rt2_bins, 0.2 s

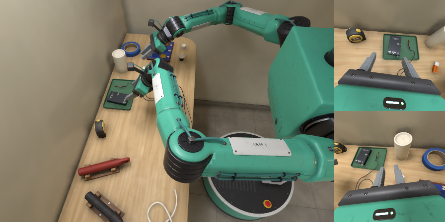R 701 -286 939, 73 22 -65, 29 -96 0, 25. L 711 -53 939, 66 -9 -75, -13 -99 0, 73. Camera 488 490 1625, 7 -55 -83, -99 -12 -1

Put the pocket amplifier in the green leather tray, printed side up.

1 128 128 128 128 128 128 196 128 128 128 128 128 128 87
